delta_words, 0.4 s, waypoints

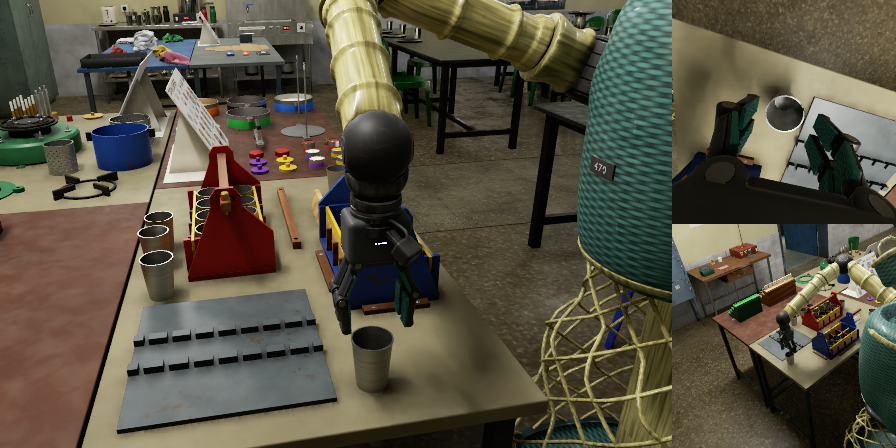R 46 415 639, 0 100 1, -98 0 -19, 72. Base. Camera 1337, -1 41 91, 100 1 0

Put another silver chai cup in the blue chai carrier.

R left 1 down 33 cw 1
